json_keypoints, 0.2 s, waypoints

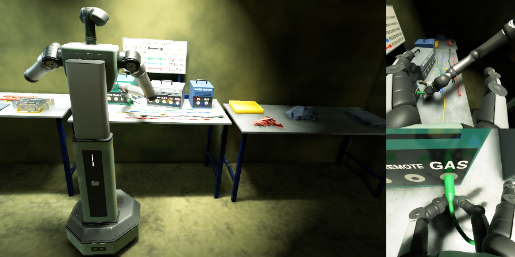R 677 -135 906, 66 -11 -75, -7 -99 9, 0, tips 0 -9 143, 23 95 135, 0 3 145, -23 95 136. L 489 62 1319, -5 -99 -15, -100 6 -6, 126, tips 0 76 145, 23 -74 147, 0 -74 147, -23 -74 147. Base. Camera -1596 -407 1669, 90 -14 -41, -12 -99 7
{"right": {"points": [597.9, -122.2, 996.1, 677.2, -125.4, 905.5, 675.9, -145.3, 907.3], "thumb": [0.0, -8.8, 142.9], "index": [23.0, 95.0, 135.5], "middle": [0.0, 2.6, 144.5], "ring": [-23.0, 95.1, 135.6]}, "left": {"points": [495.3, 180.8, 1336.5, 416.4, 66.6, 1314.9, 562.1, 57.9, 1323.0], "thumb": [0.0, 75.7, 144.9], "index": [23.0, -74.1, 146.5], "middle": [0.0, -74.1, 146.5], "ring": [-23.0, -74.1, 146.5]}, "base": [0.0, 0.0, 0.000]}

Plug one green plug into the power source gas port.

{"right": {"points": [597.6, -121.6, 997.9, 677.6, -120.9, 907.4, 675.7, -148.3, 909.7], "thumb": [0.0, -15.9, 144.9], "index": [23.0, 102.1, 129.3], "middle": [0.0, 13.6, 146.5], "ring": [-23.0, 102.3, 129.4]}, "left": {"points": [494.9, 180.9, 1336.4, 416.1, 66.7, 1314.8, 561.7, 58.0, 1323.1]}, "base": [0.1, 0.0, 0.000]}
